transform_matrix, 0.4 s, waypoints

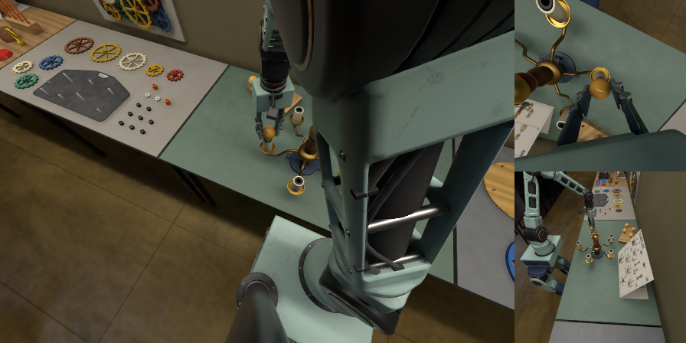R 347 289 184, 0 0 -100, -61 79 0, 42. Base. Camera -24 161 683, 40 18 -90, 42 -91 0
matrix: -0.791 -0.612 -0.002 0.347 -0.612 0.791 0.004 0.289 -0.001 0.004 -1.000 0.184; gripper: 0.042
base: 0.000 0.000 0.000

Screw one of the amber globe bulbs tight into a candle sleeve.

matrix: -0.814 -0.581 -0.004 0.348 -0.581 0.814 0.003 0.289 0.001 0.004 -1.000 0.183; gripper: 0.056
